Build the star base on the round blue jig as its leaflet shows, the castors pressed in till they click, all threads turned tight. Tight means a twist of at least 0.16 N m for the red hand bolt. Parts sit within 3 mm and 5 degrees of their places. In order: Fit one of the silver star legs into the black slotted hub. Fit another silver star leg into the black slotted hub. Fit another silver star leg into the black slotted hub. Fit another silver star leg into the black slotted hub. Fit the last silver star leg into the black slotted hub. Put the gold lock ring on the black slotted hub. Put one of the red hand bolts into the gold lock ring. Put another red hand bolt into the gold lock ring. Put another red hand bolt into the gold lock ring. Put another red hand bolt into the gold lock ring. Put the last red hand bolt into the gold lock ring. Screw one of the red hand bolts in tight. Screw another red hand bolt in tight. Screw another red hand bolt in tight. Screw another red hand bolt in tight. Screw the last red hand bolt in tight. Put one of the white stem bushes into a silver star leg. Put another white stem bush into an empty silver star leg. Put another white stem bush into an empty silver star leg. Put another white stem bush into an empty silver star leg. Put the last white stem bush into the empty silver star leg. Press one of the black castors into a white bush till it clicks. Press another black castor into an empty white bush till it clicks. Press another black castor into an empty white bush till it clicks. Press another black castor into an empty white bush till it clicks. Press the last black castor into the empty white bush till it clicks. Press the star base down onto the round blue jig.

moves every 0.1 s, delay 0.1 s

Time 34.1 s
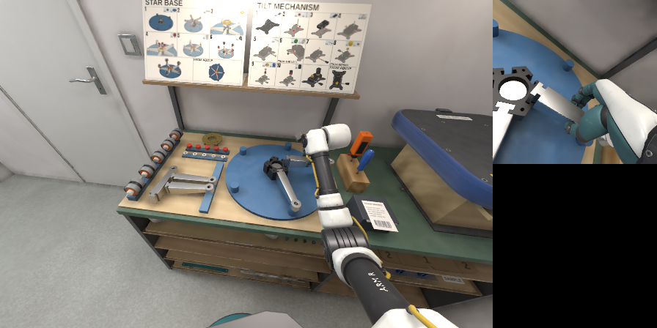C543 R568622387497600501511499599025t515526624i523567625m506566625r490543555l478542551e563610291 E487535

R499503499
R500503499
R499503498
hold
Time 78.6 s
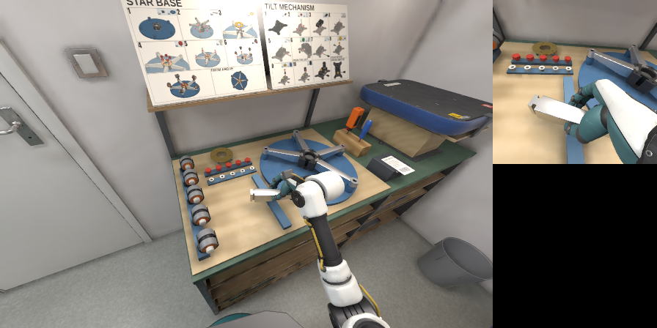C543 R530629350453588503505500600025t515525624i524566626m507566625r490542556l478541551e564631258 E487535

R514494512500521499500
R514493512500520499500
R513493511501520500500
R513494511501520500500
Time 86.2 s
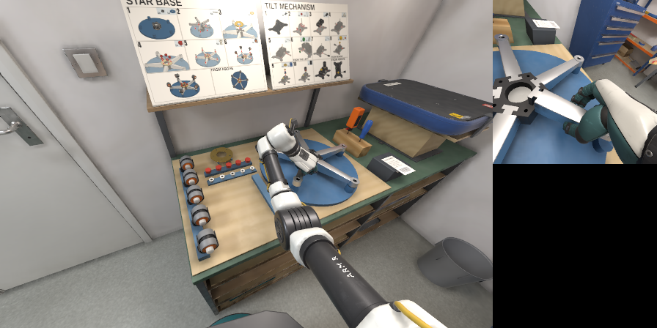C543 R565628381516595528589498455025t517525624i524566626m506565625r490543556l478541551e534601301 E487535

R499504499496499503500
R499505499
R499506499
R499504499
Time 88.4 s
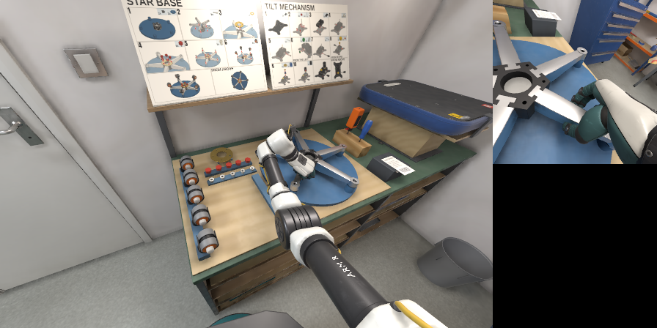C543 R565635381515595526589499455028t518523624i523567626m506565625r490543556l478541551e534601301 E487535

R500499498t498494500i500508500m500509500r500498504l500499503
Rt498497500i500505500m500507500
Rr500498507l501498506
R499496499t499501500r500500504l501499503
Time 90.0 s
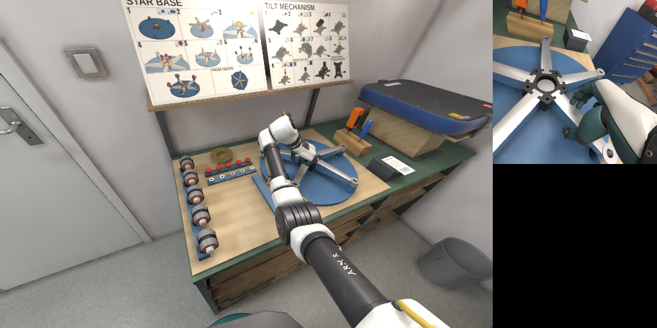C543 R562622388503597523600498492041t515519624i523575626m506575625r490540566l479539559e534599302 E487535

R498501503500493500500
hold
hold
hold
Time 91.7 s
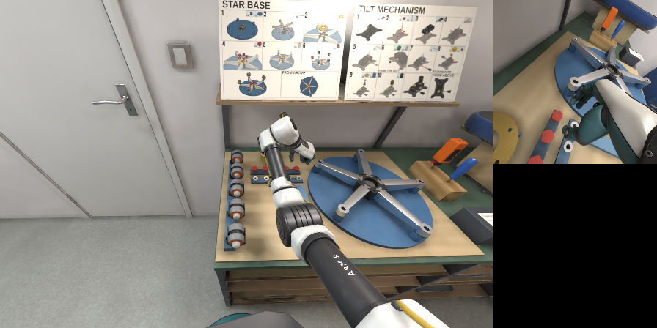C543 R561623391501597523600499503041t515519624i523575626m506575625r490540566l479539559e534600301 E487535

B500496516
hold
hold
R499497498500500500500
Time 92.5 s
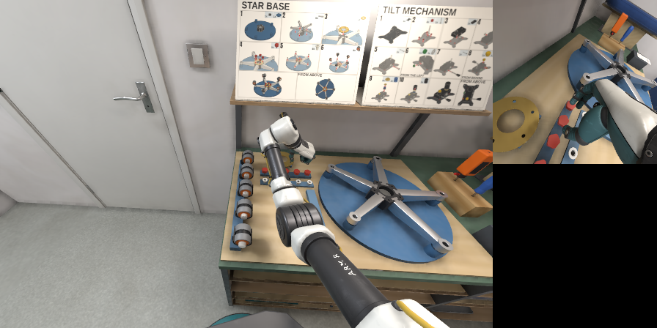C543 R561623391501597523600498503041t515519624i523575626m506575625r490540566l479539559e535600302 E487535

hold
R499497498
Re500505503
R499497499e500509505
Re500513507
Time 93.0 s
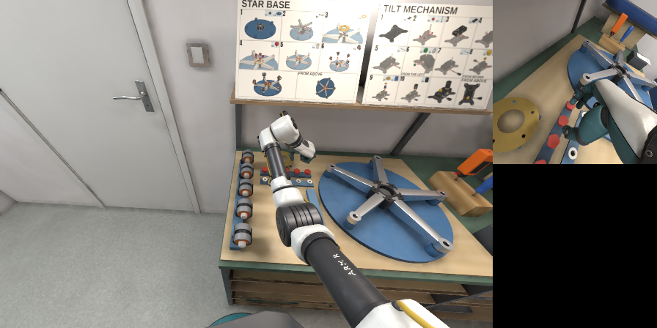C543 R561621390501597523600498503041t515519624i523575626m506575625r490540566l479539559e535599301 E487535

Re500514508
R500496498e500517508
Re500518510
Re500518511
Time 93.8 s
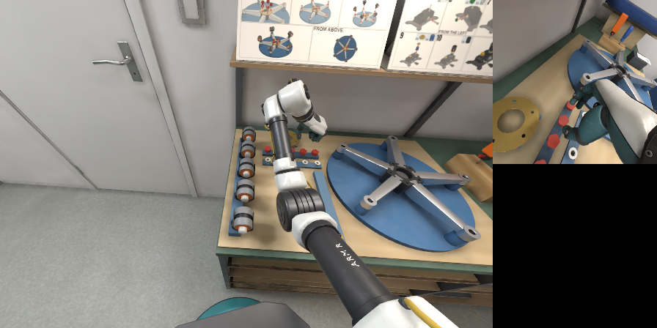C548 R564601380501597523600499503041t515519624i523575626m506575625r490540566l479539559e536593298 E487535

Re500512509
Re500510508
R499499499
Re500504503
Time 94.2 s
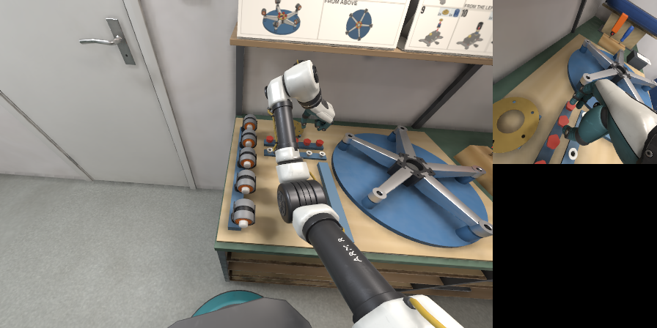C550 R565593376501597523600498502041t515519624i523575626m506575625r490540566l479539559e537591297 E487535

hold
hold
R499498499
hold
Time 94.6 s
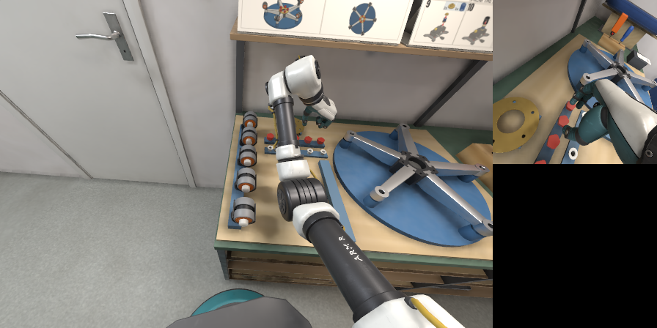C550 R565591375501597523600499502041t515519624i523575626m506575625r490540566l479539559e537591298 E487535

hold
R498500502499496500500
R497502505499491500500
R497503508498486499500
R496504510498483499500
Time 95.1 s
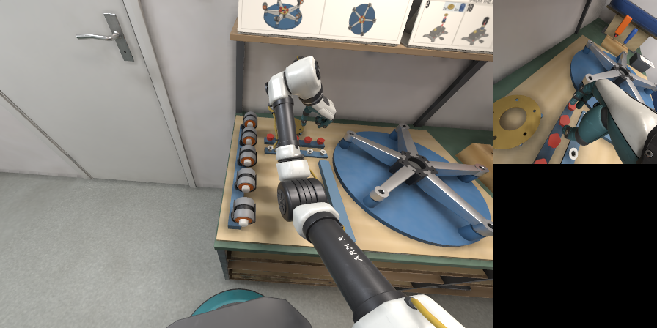C550 R565592376499598522600499508041t515519624i523575626m506575625r490540566l479539559e537591298 E487535

R495504511497481499500
R495504511497481499500
R495504511498481499500
R495504512498481499500
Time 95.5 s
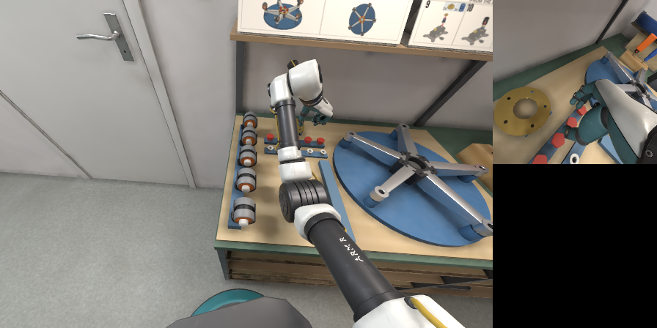C550 R563594381496598517594498533041t515519624i523575626m506575625r490540566l479539559e539592297 E487535

R495504512498481498500
R495503512498481498500
R495504511499481498500
R495504511499481498500
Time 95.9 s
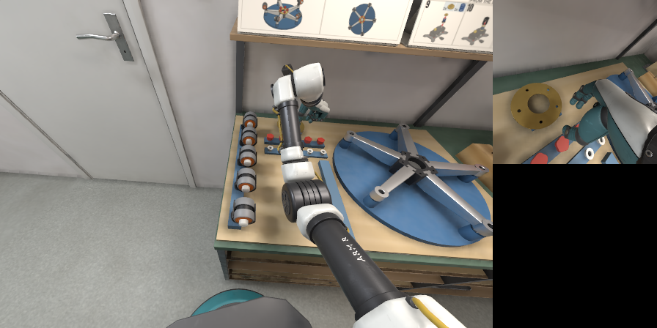C550 R561597386494599512582498557041t515519624i523575626m506575625r490540566l479539559e540592297 E487535

R494504511498481498500
R494503511498481498500
R495504511499481497500
R495505511500481497500
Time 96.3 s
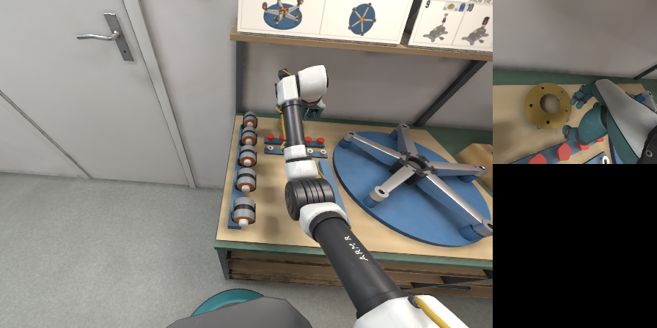C550 R559599391494600507563498577041t515519624i523575626m506575625r490540566l479539559e542591298 E487535

R495504511500481498500
R494503511499482498500
R494504511499482497500
R494505511500481497500
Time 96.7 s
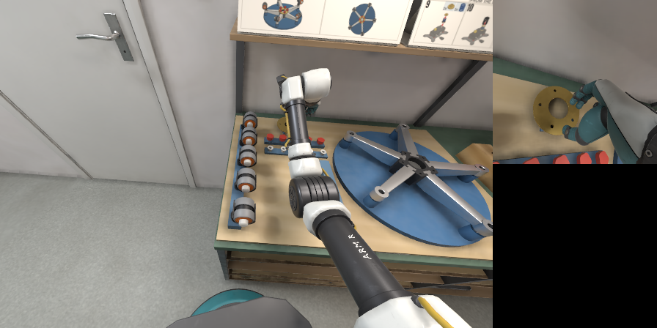C550 R557602396496600505541497591041t515519624i523575626m506575625r490540566l479539559e544589299 E487535

R495508511500481497500
R495510510500482498500
R495514508500486498500
R497516504501491498500
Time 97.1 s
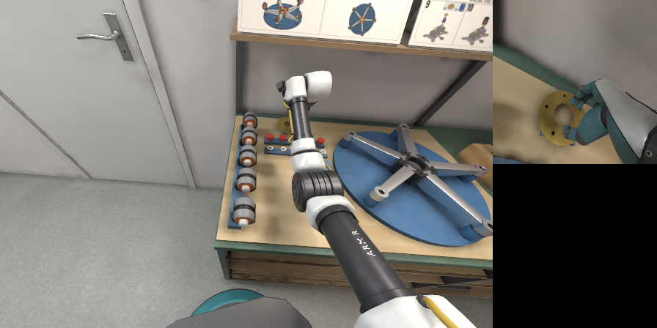C550 R555606401499600503515497599041t515519624i523575626m506575625r490540566l479539559e545585301 E487535

R498510501501495499500
hold
hold
hold
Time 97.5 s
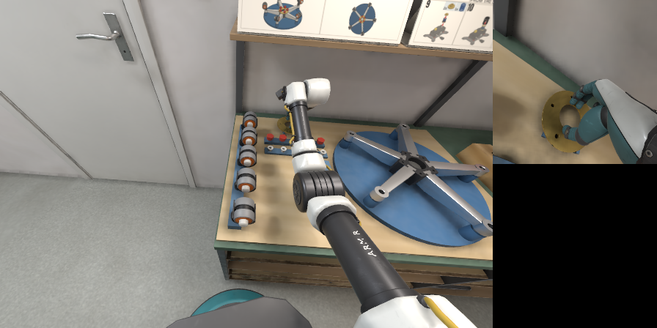C550 R555611402500600503506497600041t515519624i523575626m506575625r490540566l479539559e546586300 E487535

hold
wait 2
Rt499494501i501509499m500503500r500500501
Rt499476500i500527496m500518499r499501514l500499505
Rt499459492i498538491m499538493r498525542l499506529
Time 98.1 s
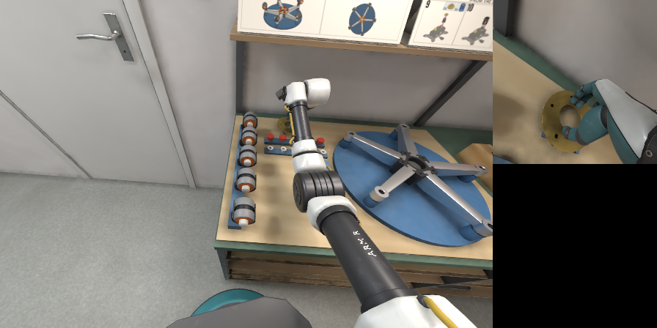C550 R555610402500600504506496600048t515515625i524580625m506577625r490540567l479539560e546586300 E487535

Rt503455483i497541484m498545486r495566544l494539545
Rt499468482i498529485m498536484r499587519l491580522
Rt499485489l491577493
Rt499495495
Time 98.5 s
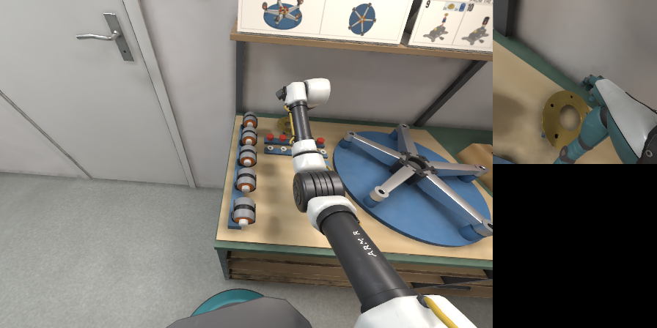C550 R555611402500600504506496600096t515466609i521627609m504626611r487615613l471599603e546586300 E487535

Rr500508495l500513488
Rt501503503i500494505m500494505r500494505l503496504
Rt500512509i500488510m500488510r500489509l502496505
Rt500513509i500495503m500497501r500495504l501497503
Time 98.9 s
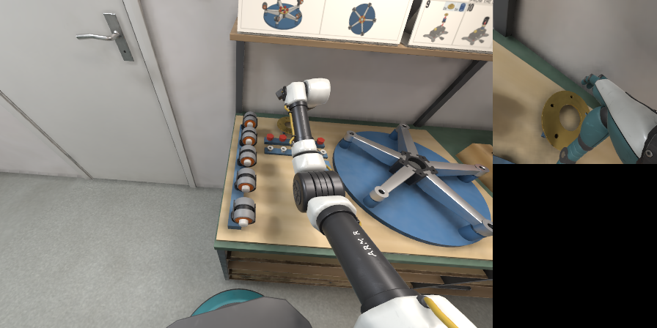C550 R555610402500600504506496600096t515466609i521626610m504627611r488626608l471620589e546586300 E487535

Rt500501500i500496503m500497503r500497503l501496504
Rt500498499i500497502m500497503r500497502
Rt500498499i500497503m500496504
Rt500501501i500498502m500497502r500498501
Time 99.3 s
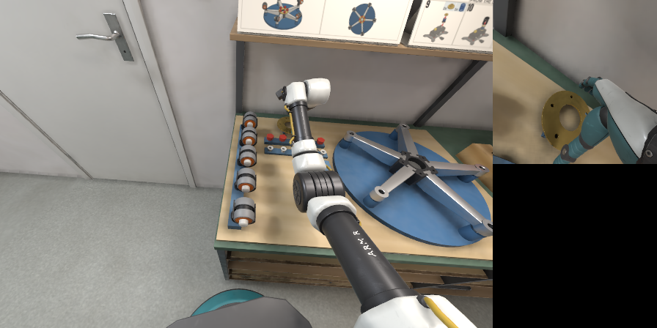C550 R555610402500600504506496600096t515471613i521619616m504621617r488620614l472616594e546586300 E487535

Rt500502502
Rt500505503i500497502m500498501
Rt500521508i500488505m500492502
Rt500501500i500500499m500499500
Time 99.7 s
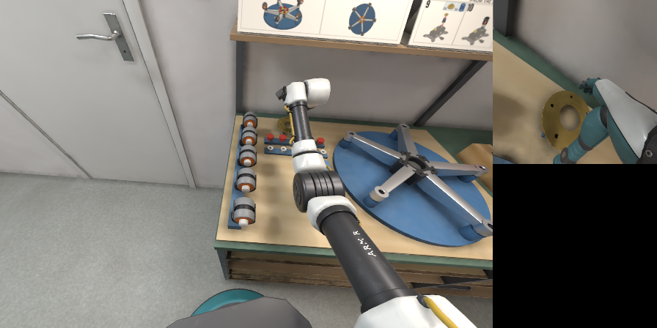C550 R555610402500600504506496600096t515476617i521616618m504618618r488619614l472615594e546586300 E487535

Rt500496498i500504498
Rm500504499
hold
hold
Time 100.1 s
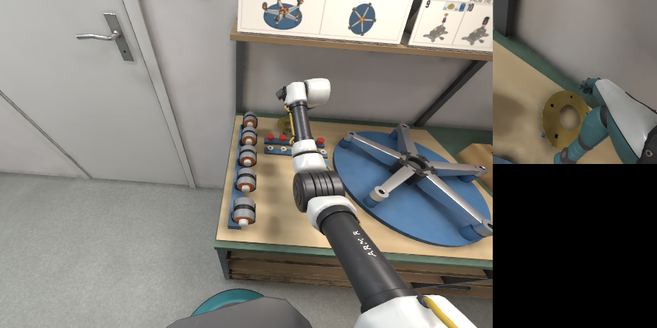C550 R555610402500600504506496600096t515476616i521618617m504618618r488619614l472615594e546586300 E487535

R500500499500496500500
R499501499500491500500
R500504499500486500500
R499506498500484500500
R499510498500488500500
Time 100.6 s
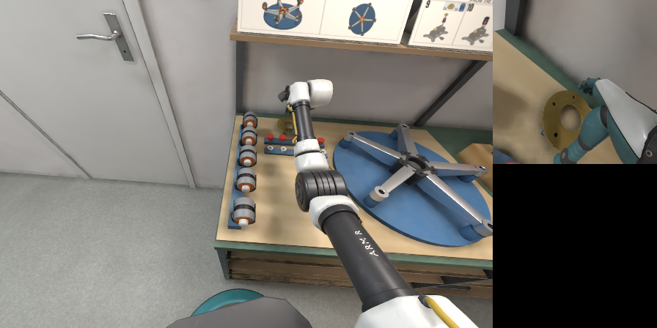C550 R555612403500600503495497600096t515476616i521618617m504618618r488619614l472615594e548585301 E487535

R499510498500493500500
R499507498
hold
R499498499
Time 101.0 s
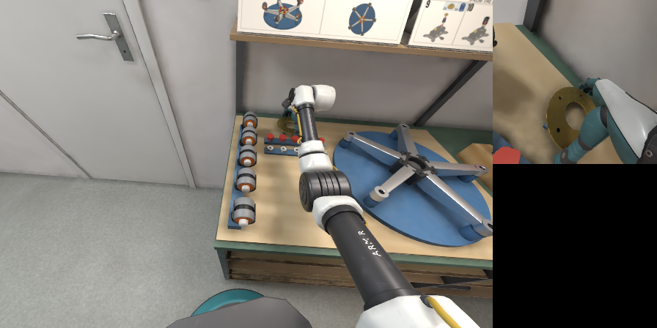C550 R555616402500600503482497598096t515476616i521618617m504618618r488619614l472615594e550586300 E487535

Rt500501501i500498501m500498501r500498502l500498501
Rt500503501i500497501m500499500
Rt500507503i500495502m500499500
R499498498500506500500t500501500i500499500m500501500
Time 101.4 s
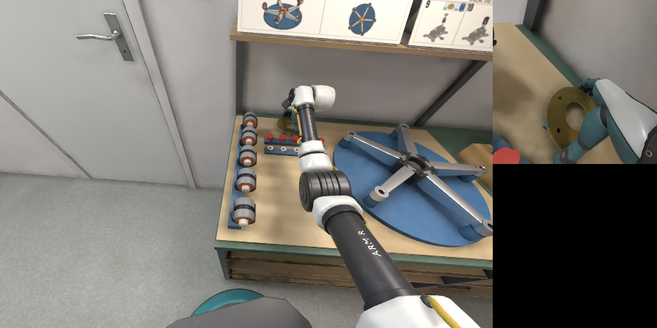C550 R555616403500600503482497598096t515477617i521616618m504617618r488618616l472613595e550586300 E487535

R499498499500513500500t500502501i500499500m500500501r500495503l500496504
R499498499500516500500t500504502i500498501m500499501
R499498499501516500500r500501499l500501500
R499498498501510500500m500498500r500501499l500499500
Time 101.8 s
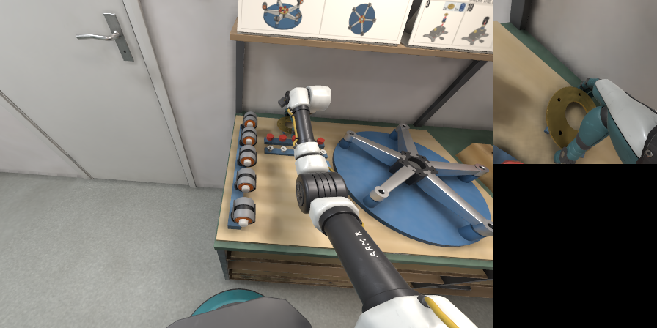C550 R555616403500600503497497600096t515481618i521614618m504617619r488613618l472611598e547587300 E487535

R500498498500504500500t501503501r500498501l500498502
Rt502501501
R500498499i499498501m500499501r500496502l499499501
Rt501500500i499499501m500500501
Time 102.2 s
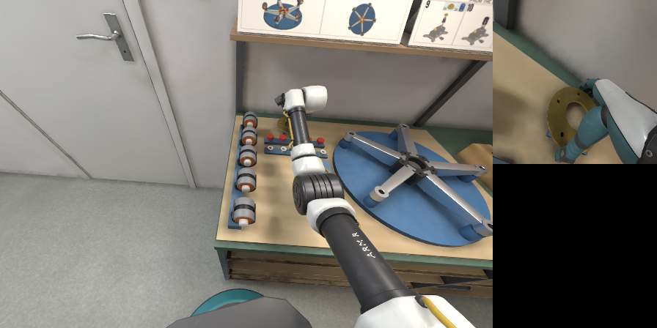C550 R555616403500600503506497600096t515482619i521614619m504615619r488612619l472608599e546588300 E487535

Rt501503501i499497502m500499501
Rt500504501
Rt500505502i500496502m500498501r500498501l500498501
Ri500495502m500498501
Rt500505501m500498501r500499500
Rt500506502
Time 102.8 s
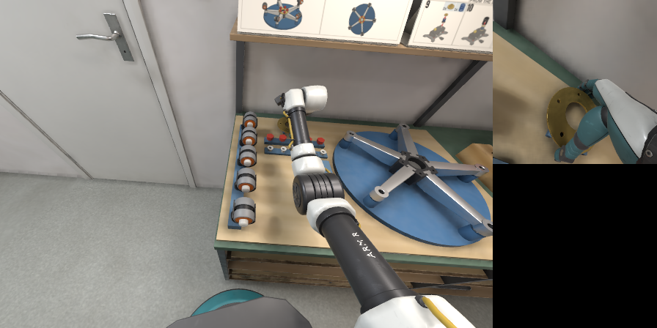C550 R555616403500600503506497600096t515483620i521613620m504613621r488610620l472606601e546587300 E487535

Rt499505502m500498501
Ri500495502
R499498499
hold
R499497498
hold
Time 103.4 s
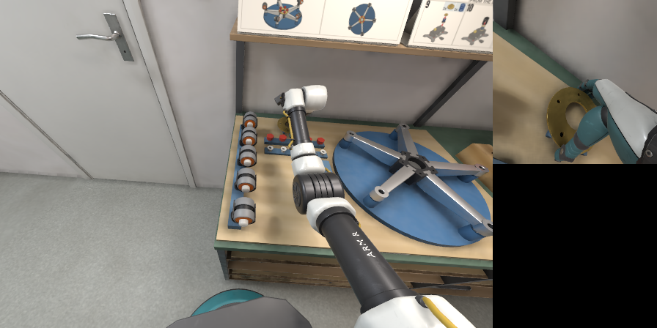C550 R555616403500600503506497600096t515483620i521613620m504613621r488610619l471606601e546587300 E487535

R500496498
hold
R500495499
R499493499
R499491499
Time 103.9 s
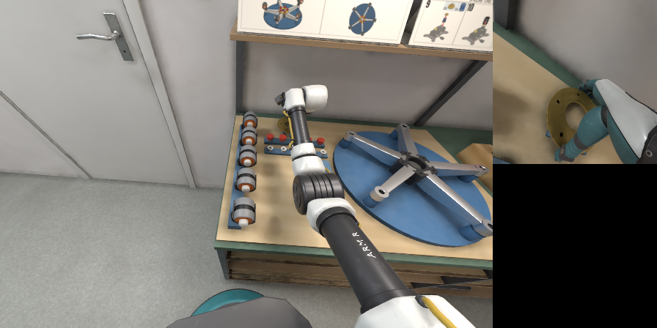C550 R555616403500600503505497600096t515483620i521613620m504613621r488610619l471606601e546587300 E487535

R499490499
R500490499t499505501i500497501
R500490498t500506501i500497501m500497501r500501500l500499501
R500493498t501505501i500498501
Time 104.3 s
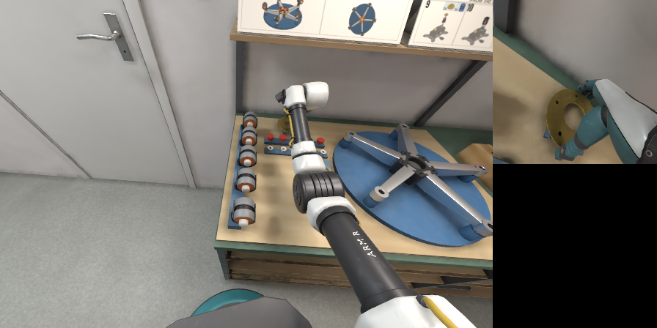C550 R555613403500600504505496600096t515485621i521609621m504612622r488610619l471606601e546586300 E487535

Rt501502501
Rt500501501i500499501
Rt500496500i500500501m500497502r500496502l501497502
Rt500499501i500499501l501496502
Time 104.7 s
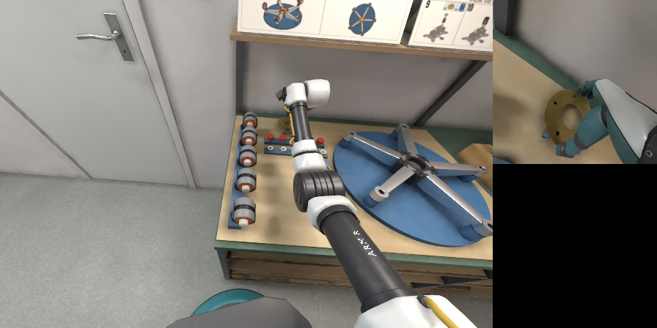C550 R555611403500600503506497600096t515489622i521608623m504610622r488611619l472605602e546586300 E487535

Rt500501501i500497502m500497502r500496502
Ri500496502m500496502r500496501l500499500
Rt500497499i500505498m500507497r500508496l499511493
Rt503486492i500512492m500512493r500511494l500512492
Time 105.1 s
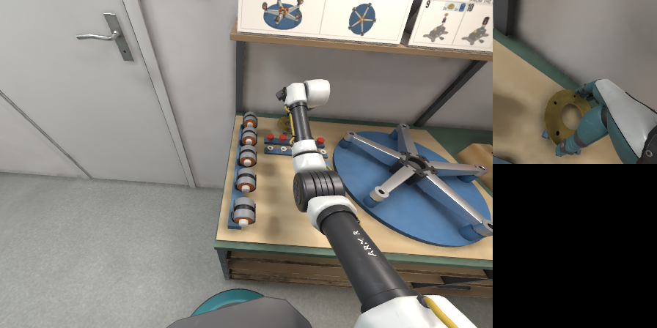C550 R555612403500600503506497600096t515489623i521605624m504606625r488605622l472601604e546586300 E487535

R499497499t499487492r500512493l500510493
Rt498492495i500507495r500506496l500506495
Rt499498498
hold
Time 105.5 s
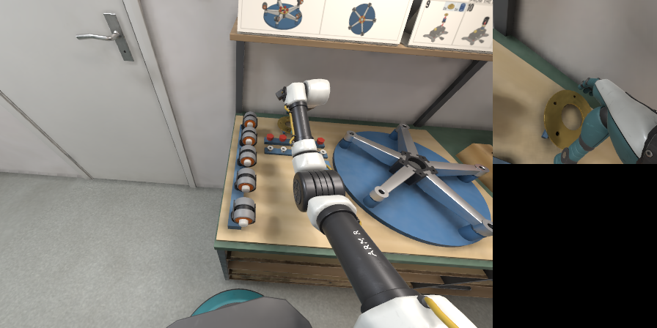C550 R555611403500600503506497600096t514476616i521617617m504618618r488618614l472615595e546586301 E487535

hold
R499493498
R499489498
R499492499
R499500499
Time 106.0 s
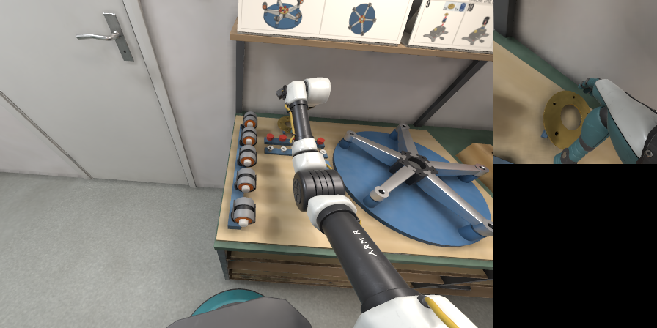C550 R555610403500600503506497600096t516476616i521618617m504618618r488619614l472616594e546585301 E487535

hold
R499500498
hold
hold
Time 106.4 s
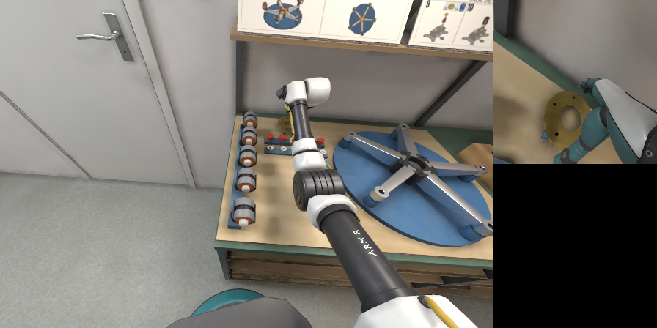C550 R554610403500600503506497600096t516476616i521618617m504618618r488619614l472616594e546585301 E487535

hold
R500500499500497499500
R501502500500494499500
R501504500501491500500
R501507500501489500500
